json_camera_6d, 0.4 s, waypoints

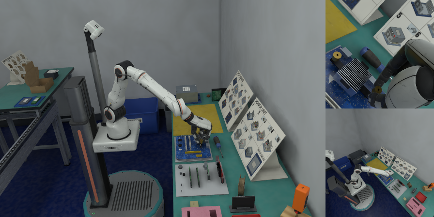R 231 189 1728, 8 89 45, 96 -19 19, 3, tips 23 49 176, 22 83 178, 9 63 89, -14 61 80, -31 59 72. Base. Camera 1048, -9 -88 -46
{"arm": {"position": [0.231, 0.189, 1.728], "rotation": [-0.255, -0.417, 0.872, 0.963, -0.188, 0.192], "gripper": 0.003, "thumb": [0.023, 0.049, 0.176], "index": [0.022, 0.083, 0.178], "middle": [0.009, 0.063, 0.089], "ring": [-0.014, 0.061, 0.080], "little": [-0.031, 0.059, 0.072]}, "base": [0.000, 0.000, 0.000]}

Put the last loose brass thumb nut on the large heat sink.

{"arm": {"position": [0.226, 0.191, 1.730], "rotation": [-0.254, -0.418, 0.872, 0.963, -0.189, 0.190], "gripper": 0.000, "thumb": [0.022, 0.061, 0.173], "index": [0.025, 0.072, 0.175], "middle": [0.009, 0.063, 0.089], "ring": [-0.014, 0.061, 0.080], "little": [-0.030, 0.059, 0.072]}, "base": [0.000, 0.000, 0.000]}
